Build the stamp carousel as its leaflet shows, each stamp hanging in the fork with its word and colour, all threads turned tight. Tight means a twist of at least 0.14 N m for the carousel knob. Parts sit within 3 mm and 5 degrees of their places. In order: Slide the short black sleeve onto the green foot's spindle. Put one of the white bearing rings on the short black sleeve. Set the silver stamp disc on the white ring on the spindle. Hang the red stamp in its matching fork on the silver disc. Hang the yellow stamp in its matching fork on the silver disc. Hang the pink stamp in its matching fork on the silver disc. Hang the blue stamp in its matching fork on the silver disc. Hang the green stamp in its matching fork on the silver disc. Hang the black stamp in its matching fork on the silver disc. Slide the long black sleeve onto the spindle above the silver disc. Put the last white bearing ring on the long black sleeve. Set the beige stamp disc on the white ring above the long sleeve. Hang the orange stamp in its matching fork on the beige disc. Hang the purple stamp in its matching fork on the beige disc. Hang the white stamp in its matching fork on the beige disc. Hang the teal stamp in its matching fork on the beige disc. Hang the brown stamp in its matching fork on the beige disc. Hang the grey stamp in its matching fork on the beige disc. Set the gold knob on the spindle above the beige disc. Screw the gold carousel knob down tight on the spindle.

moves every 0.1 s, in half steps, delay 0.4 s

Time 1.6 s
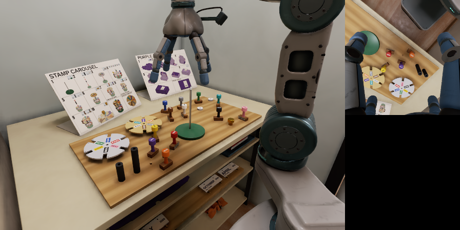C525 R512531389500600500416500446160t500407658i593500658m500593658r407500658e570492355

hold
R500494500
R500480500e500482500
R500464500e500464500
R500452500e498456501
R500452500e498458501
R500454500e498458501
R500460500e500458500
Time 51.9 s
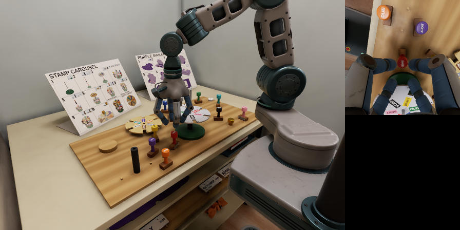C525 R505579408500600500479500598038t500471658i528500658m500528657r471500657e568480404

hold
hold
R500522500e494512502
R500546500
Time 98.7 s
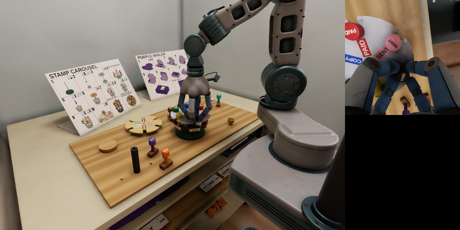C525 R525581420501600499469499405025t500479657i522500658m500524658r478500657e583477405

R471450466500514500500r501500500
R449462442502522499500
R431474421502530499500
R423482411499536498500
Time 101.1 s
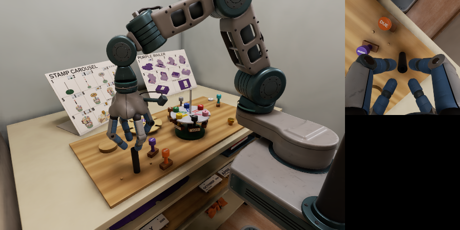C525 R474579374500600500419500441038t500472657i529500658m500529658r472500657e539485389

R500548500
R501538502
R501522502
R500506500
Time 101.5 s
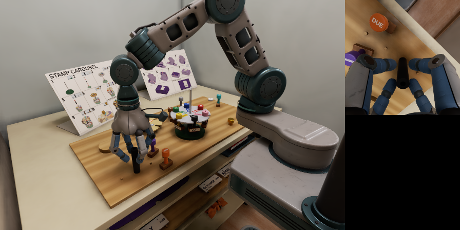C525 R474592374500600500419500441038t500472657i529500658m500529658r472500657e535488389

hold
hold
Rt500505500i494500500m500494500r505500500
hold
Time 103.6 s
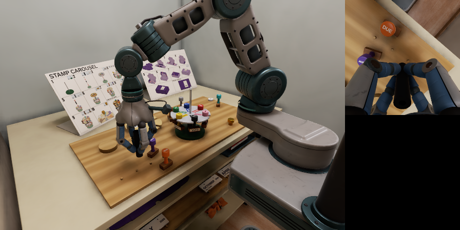C525 R478584379500600500415500448015t500483656i517500657m500517657r482500657e539486390

R561426580501540497500
R562426582501540497500
R562424582499538498500
R562426582500538500500
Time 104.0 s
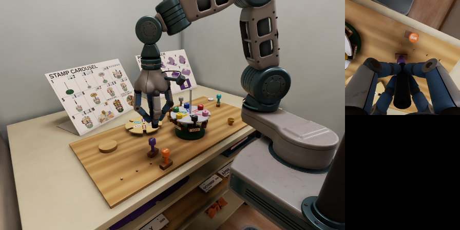C525 R491566395499600500403499474015t500483656i517500657m500517657r482500657e558479398

R562428582502540499500e554500512
R563436584501542497500
R565450585499542498500
R554486572499536498500
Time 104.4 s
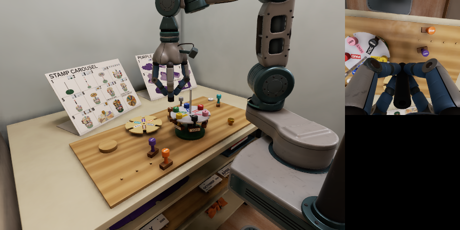C525 R504550412499600500400499503015t500483656i517500657m500517657r482500657e574477402

R538520552500526500500
R521538528500514500500
R508538510
R500522500
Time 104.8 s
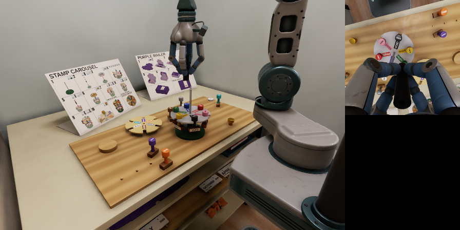C525 R518538430499600500405500533015t500483656i517500657m500517657r482500657e585477404

R497506499502500499500
R500500500
hold
hold
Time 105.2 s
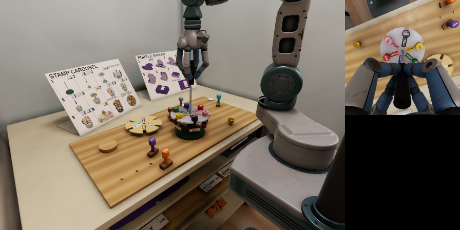C525 R522545435500600499409500541015t500483656i517500657m500517657r482500657e588477404

R499506498
R499512498503500501500
R500514500
R500510500
R500506500
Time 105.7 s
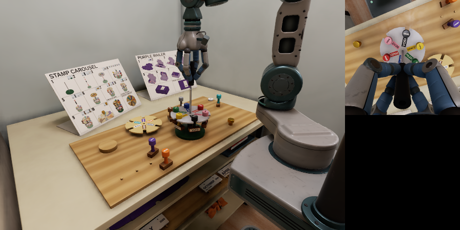C525 R522545435500600500409500541015t500483656i517500657m500517657r482500657e588477404

hold
hold
R500512500
R500528500
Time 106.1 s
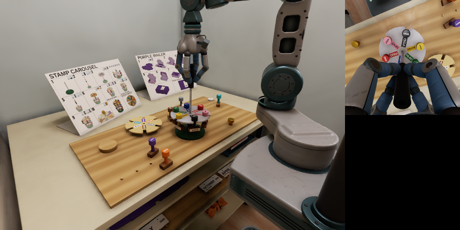C525 R522548435499600501409499541015t500483656i517500657m500517657r482500657e588477404

R500544500
R500558500
R500568500
R500574500
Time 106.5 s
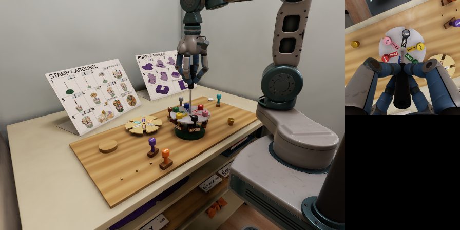C525 R522549435499600501409499541015t500483656i517500657m500517657r482500657e588477404

R500570500
R500560500
R500542500
R500526500
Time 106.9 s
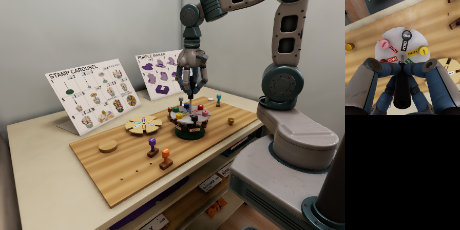C525 R522561435500600501409499541015t500483656i517500657m500517657r482500657e586477405

R502512499
hold
R500500500
hold
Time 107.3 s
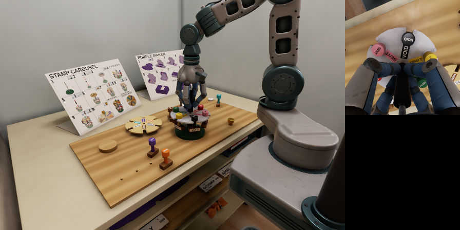C525 R522574435500600501409499541015t500483656i517500657m500517657r482500657e581477408

Rt500507497i487500493m500485492r513500493
Rt500502499i496500498m500495498r504500498
Rt500499500i501500500m500501500r499500500
Rt500497500i503500500m500503500r497500500
Rt500495500i505500500m500505500r495500500
Rt500489500i512500499m500512499r489500500
R500496500t500491501i510500500m500510500r492500501
R500472500i506500500m500506500
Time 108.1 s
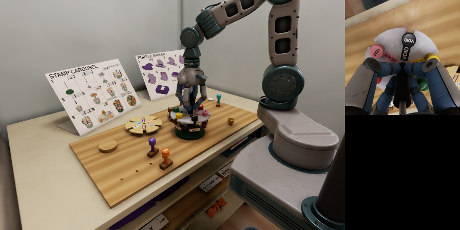C525 R522576435499600501409499541018t500482657i518500657m500518658r481500657e581478408

R500446500
R500420500r499500500
R500406500
R501416502
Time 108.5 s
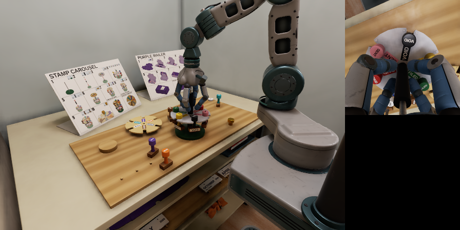C525 R522576435499600501409499541037t500472657i528500657m500528657r472500657e581478408

R503434508
R508452523
R514464538
R522482554
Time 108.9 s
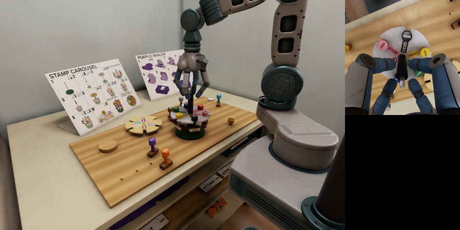C525 R522560435499600501409498541040t500470658i529500657m500530657r471500658e586477405

R527502569
R534520588
R540534603
R542544610500500500500
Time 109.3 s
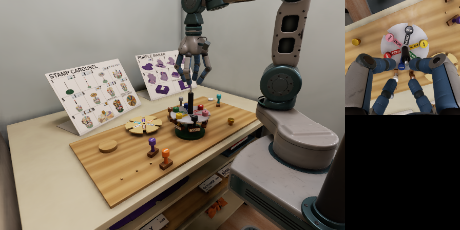C525 R524548439499600501409499541040t500470658i529500657m500530657r471500658e588477404

R545548611e488518560
R544548609e490524565
R544546609502500499500
R542546610
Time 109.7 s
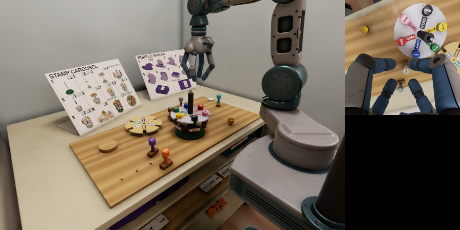C525 R531552458499600501409499541040t500470658i529500657m500530657r471500658e586477410

R542548610
R545548611
R542548610
R540552609
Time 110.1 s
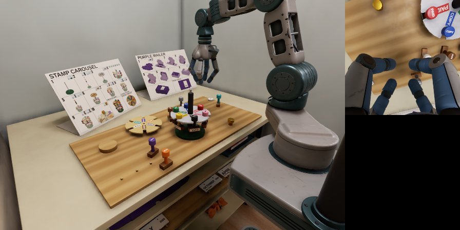C525 R541562481500600500409500541040t500470658i529500657m500530657r471500658e583482424

R541556606502500499500
R538564599
R532572588
R519566559
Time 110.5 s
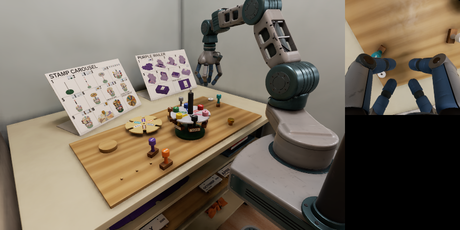C525 R551572505500600500409500541040t500470658i529500657m500530657r471500658e581492441

R508552529
R502528510
hold
hold
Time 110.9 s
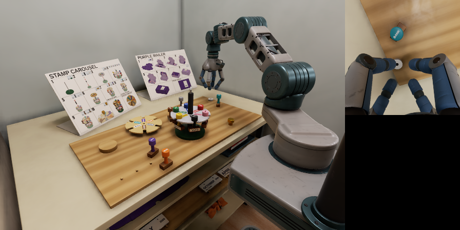C525 R560586526500600499409501541040t500470658i529500657m500530657r471500658e580510458

hold
hold
hold
R498522501
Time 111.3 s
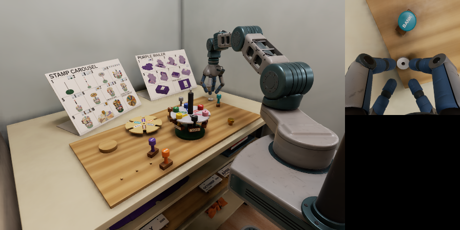C525 R562593530500600500409500541040t500470658i529500657m500530657r471500658e580515461

R496544501
R498550501
R500542500
R499526498
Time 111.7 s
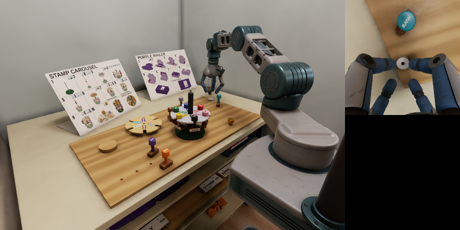C525 R562593530500600500409500541040t500470658i529500657m500530657r471500658e579515461

hold
R500500500
hold
hold
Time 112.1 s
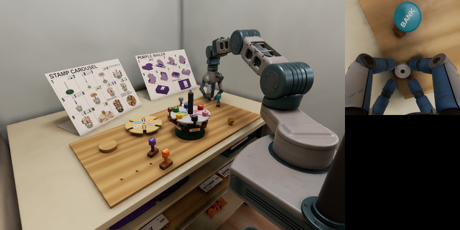C525 R561603530500600500409500541040t500470658i529500657m500530657r471500658e579519462

hold
Rt500505500i496500500m500495500r505500500
hold
Rt500505500i496500500m500495500r505500500
Rt500505500i496500500m500495500r505500500
Rt500505500i496500500m500495500r505500500
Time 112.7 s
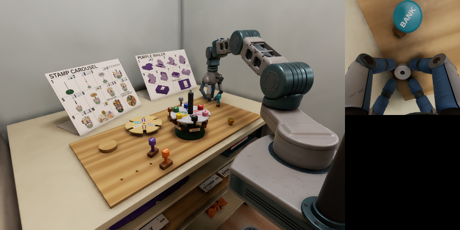C525 R561604530500600500409500541040t500470658i529500657m500530657r471500658e579519463

Rt500506500i496500500m500495500r505500500
Rt500501500i495500500m500500499r505500500
Rt500505498i494500498m500492497r507500497
Rt500506496i493500496m500490495r508500495
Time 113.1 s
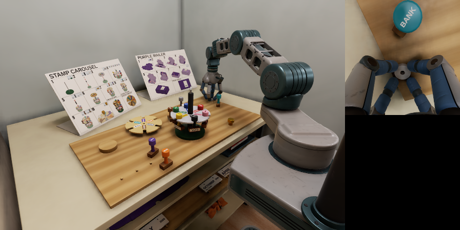C525 R561604530500600500409500541028t500477658i525500657m500524658r476500658e579519463

Rt500506497m500491497r508500496
Ri493500497
Rt500503499m500496498r504500498
Rt500503499i496500498m500495498r505500498
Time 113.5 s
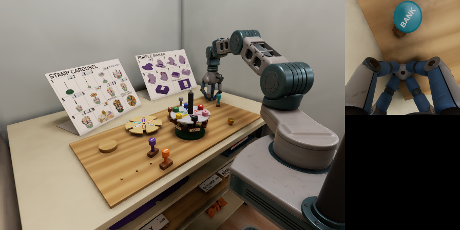C525 R561603530500600500409500541024t500479658i522500658m500522657r480500658e579519463

Rt500504499i494500498m500493497r506500497
Rt500504498i493500496m500492496r507500496
R499492498t500505498i492500496m500491496r508500496
R498468494t500506497i491500495m500490495r510500495
R489440476t500506497i490500495m500490495r510500495e509458478
R478422444t500507497i489500495m500489494r511500494e509428456
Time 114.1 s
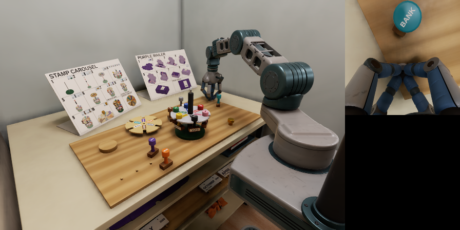C525 R561603530500600500409500541012t500484656i517500655m500516655r485500655e579519462

R470420419t500508496i488500494m500487493r512500493
R463424405i487500493r513500493
R461430399t500509495i486500492m500485492r515500492
R461434399t500510495i485500492m500484491r516500491
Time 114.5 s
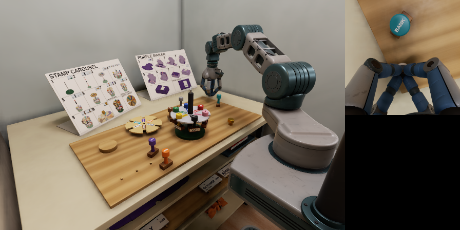C525 R560596528500600500409500541011t500485655i516500655m500515655r486500655e580514460

R460436397t500511494i484500491m500483490r517500490
R458438396i483500490m500482489r518500489
R458436396t500512493i482500489m500481488r519500488
R458436396t500513493i481500489m500480488r520500488
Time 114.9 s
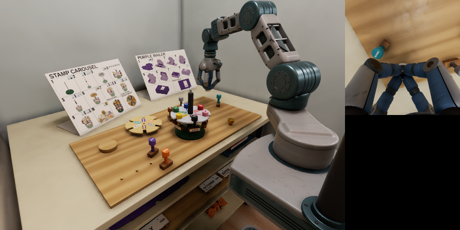C525 R551578506500600501409500541011t500485655i516500655m500515655r486500655e581495445

R460436396t500513492i479500487m500479487r521500487
R460436397t500514492m500478486r522500486
R458436398t500515491i477500486m500477485r523500485
R458438396t500516491i476500485m500476484r524500484
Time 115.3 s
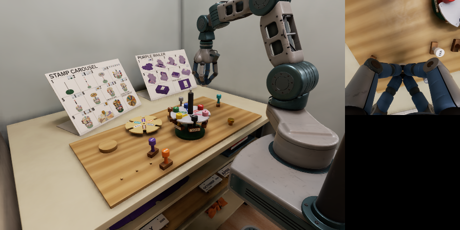C525 R542564484500600501409499541011t500485655i516500655m500515655r486500655e582484428

R457442394
R456450391
R459474400
R466508419
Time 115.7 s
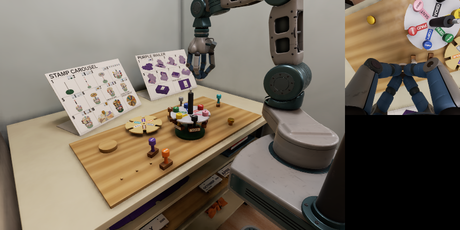C525 R535552465500600501409499541011t500485655i516500655m500515655r486500655e585478413

R476530447
R489538476
R498530494
R500514500
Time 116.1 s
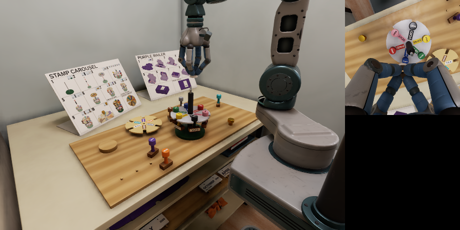C525 R525543440500600501409500541011t500485655i516500655m500515655r486500655e587476405

hold
hold
hold
R501504502
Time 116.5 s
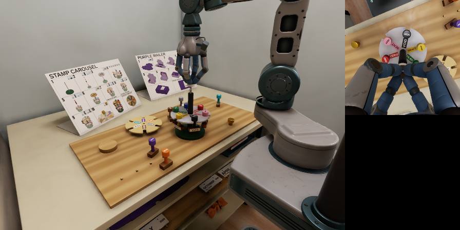C525 R522550435501600501409500541011t500485655i516500655m500515655r486500655e587476404

R499508503498500501500
R499510503
R501510502
hold
R500504500
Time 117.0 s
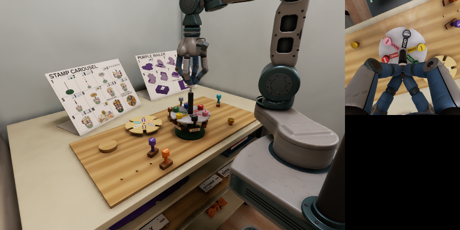C525 R522550435500600500409500541011t500485655i516500655m500515655r486500655e587476404

R500502500e507502506
hold
hold
hold
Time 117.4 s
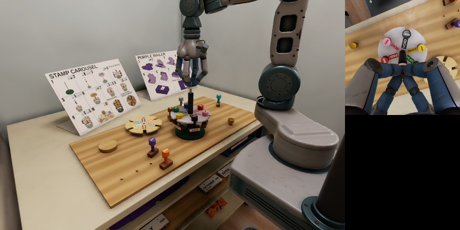C525 R522552436500600500409500541011t500485655i516500655m500515655r486500655e586476404

hold
R500512500t500514492i479500487m500479487r521500487
R500522500t500510495i485500492m500484491r516500491
R500526500t500507496i489500494m500488493r511500493
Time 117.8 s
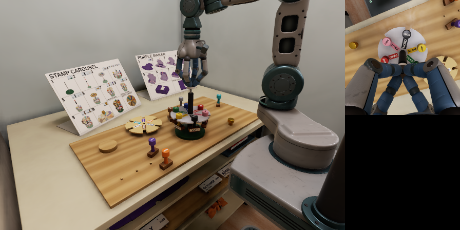C525 R522552436500600500409500541011t500485655i516500655m500515655r486500655e587477405

R500520500t500505498i492500496m500491496r508500496
R500512500t500504498i494500497m500493497r506500497
Rt500502499i496500498m500495498r505500498
Ri497500498m500496498r503500498
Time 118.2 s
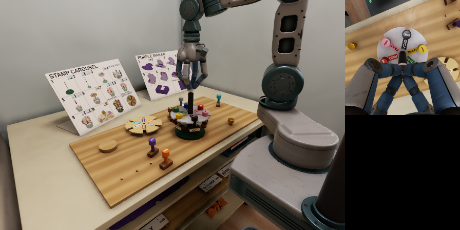C525 R522555436500600499409500541011t500485655i516500655m500515655r486500655e586477405

Rt500501500i498500499m500497499r503500499
Ri499500500m500498499r501500499
Rt500490504i509500505m500509503r491500505
Rt500464509i550500509m500533509r450500510
Rt500440507i588500496m500552509r410500496
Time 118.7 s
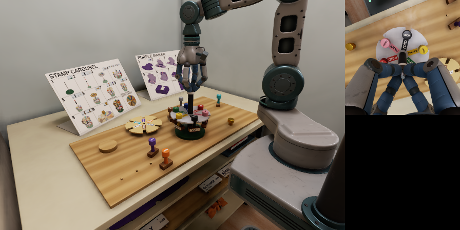C525 R522557436500600500409500541011t500485656i516500655m500515655r486500655e586477406

Rt500440498i588500482m500558502r409500481
Rt500466495i556500479m500544495r437500474
Rt500479494i525500485m500532492
Ri514500489r488500490
Ri510500492m500509497r494500495
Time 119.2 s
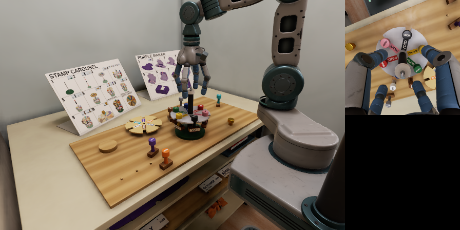C525 R522558436500600499409500541096t500437665i578500663m500553665r422500663e586477406

R500496500
R500472500
R498446501
R487432500
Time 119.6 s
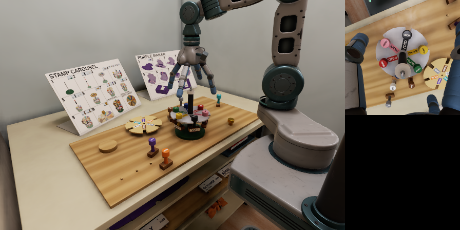C525 R522558436500600500409500541160t500408658i620500642m500592658r378500640e586477406

R471438502500502500500
R437472508
R406512511500504500500
R390546515
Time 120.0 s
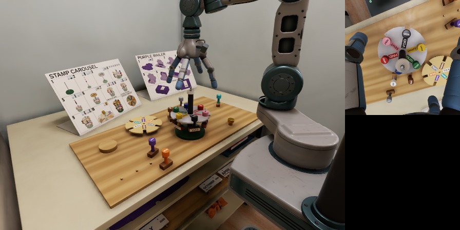C525 R522550436500600500409500541160t500407658i624500638m500593657r376500638e587477405

R392566514
R400580517
R406590522503496501500
R413598525503490501500
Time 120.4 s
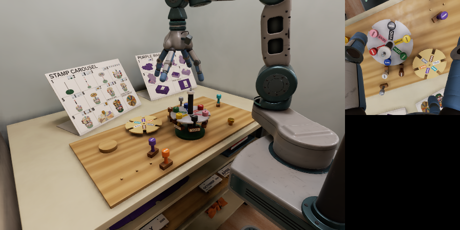C525 R507546438500600499410500543160t500407658i625500638m500593657r375500638e575478408

R420602525501488502500
R428606524501490502500
R438606523501490502500
R461588514
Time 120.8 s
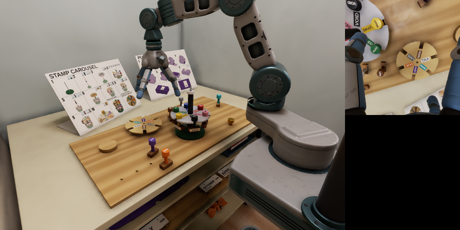C525 R485564442501600499409501541160t500407658i625500638m500593657r376500638e553484414

R483564506503496503500
R496534501
R500510500501500502500
hold
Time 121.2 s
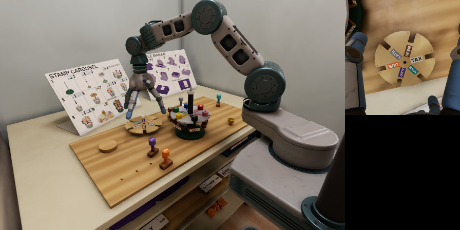C525 R471586447501600499406502534160t500407658i625500638m500593657r376500638e534496419

hold
R503524501e498514507
R501548502
R501554502
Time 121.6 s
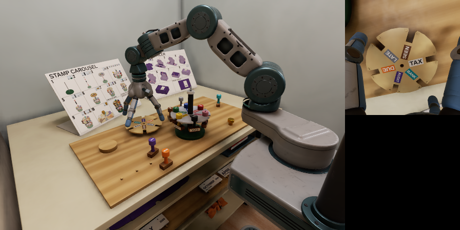C525 R470592447500600500406500533160t500407658i625500638m500593657r376500638e531500420

R500546500
R502526499
R501508502
hold
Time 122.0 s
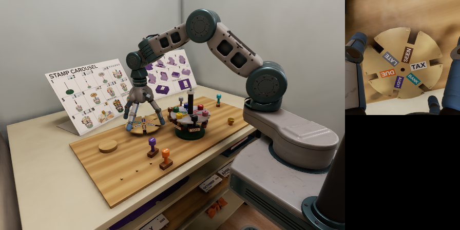C525 R470599448500600500406500533160t500407658i625500638m500593657r376500638e530502421

R500500500
Rt500505500m500495500
hold
Rt500504500m500495500
Rt500504500m500496500
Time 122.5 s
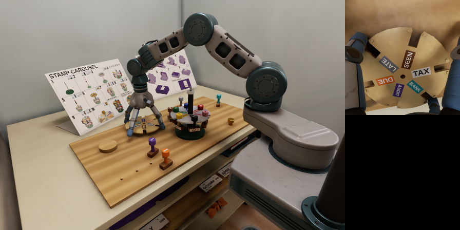C525 R470603448500600500406500533160t500407658i625500638m500593657r376500638e529505422

Rt500504500m500495500
Rt500504500
Rt500504500m500495500
Rt500505500m500495500
Rt500505500m500494500
Rt500506500m500493500
